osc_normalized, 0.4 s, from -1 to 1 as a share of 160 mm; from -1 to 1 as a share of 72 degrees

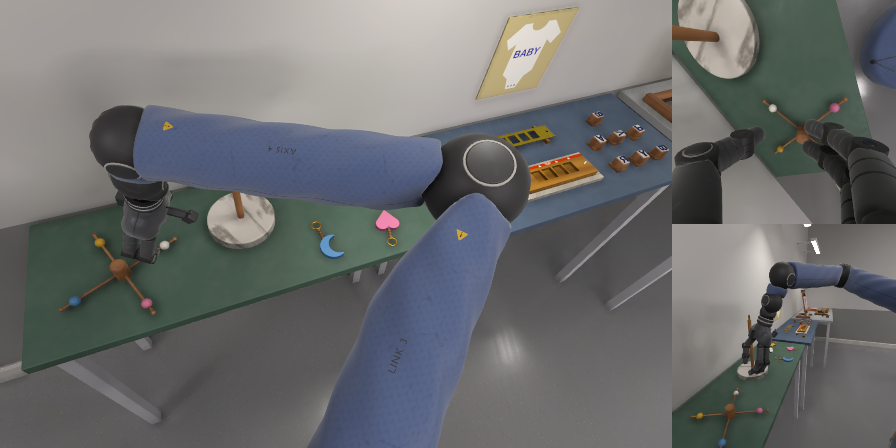R 639 156 167, 18 31 -93, -98 -2 -19, 50, tips 0 -37 176, 15 36 178, -15 36 178. Base. Camera 247 -265 862, 59 7 -80, 21 -98 6

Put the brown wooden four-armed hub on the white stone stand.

[-0.108, 0.448, -0.257, -0.164, 0.074, 0.072, 0.33, 0.000, 0.000, 0.000, 0.000, 0.000, 0.000, 0.000, 0.000, 0.000, 0.000, 0.000, 0.000]
